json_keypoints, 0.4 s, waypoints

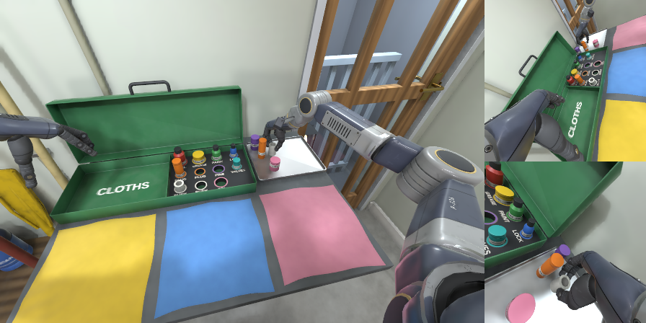R 668 -252 43, 0 0 -100, 91 42 0, 21, tips 15 30 124, 24 66 125, 6 66 125, -10 40 60, -21 40 54. L 502 296 203, -1 0 -100, -71 71 0, 96, tips 15 12 123, 21 -106 124, 4 -106 125, -13 -107 122, -28 -104 102. Base. Head -12 42. Camera 116 -17 499, 72 -15 -67, -21 -98 0
{"right": {"points": [668.0, -252.5, 163.0, 649.6, -261.0, 43.0, 686.5, -244.0, 43.0], "thumb": [15.0, 30.5, 124.1], "index": [24.5, 66.2, 125.5], "middle": [6.1, 66.0, 125.1], "ring": [-9.6, 39.9, 59.9], "little": [-21.0, 40.0, 54.2]}, "left": {"points": [503.0, 296.2, 322.5, 461.4, 336.9, 202.6, 543.2, 254.7, 202.4], "thumb": [15.1, 12.0, 123.1], "index": [21.1, -105.7, 124.2], "middle": [4.0, -106.2, 125.3], "ring": [-12.5, -106.9, 121.5], "little": [-28.1, -104.4, 102.2]}, "base": [0.0, 0.0, 0.000], "head": [-0.208, 0.735]}

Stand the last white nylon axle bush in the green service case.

{"right": {"points": [667.3, -252.9, 182.8, 655.4, -258.3, 62.8, 679.0, -247.5, 62.8], "thumb": [17.0, 47.0, 119.0], "index": [23.0, 57.3, 123.2], "middle": [6.1, 58.1, 122.1], "ring": [-9.6, 40.9, 57.4], "little": [-21.2, 40.9, 51.8]}, "base": [0.0, -0.2, 0.000], "head": [-0.209, 0.737]}
